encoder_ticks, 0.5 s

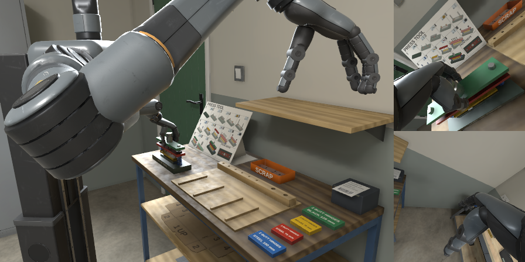R joints 45 72 -12 123 70 -98 48, 545 -265 528, 0 0 -100, 100 0 0, 96, tips 17 -13 122, 29 106 123, 6 107 125, -18 107 121. L joints -48 25 50 102 62 -51 -18, 107 703 124, 0 1 -100, -81 -58 -1, 42, tips 17 -18 124, 26 -76 125, 6 -77 125, -15 -76 121. Torso joints 792. Base. Camera 390 -765 590, -9 96 -27, 100 9 -3
2565,2871,1913,3451,2845,935,2590,96,17,-13,122,29,106,123,6,107,125,-18,107,121,1500,2331,2612,3207,2753,1469,1847,42,17,-18,124,26,-76,125,6,-77,125,-15,-76,121,792,0,0,2048

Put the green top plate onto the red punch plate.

2558,2873,1919,3451,2846,938,2587,96,17,-13,122,29,106,124,6,107,125,-18,107,121,1503,2327,2606,3203,2748,1476,1843,28,20,-50,115,25,-58,121,6,-66,122,-15,-72,120,792,0,0,2048
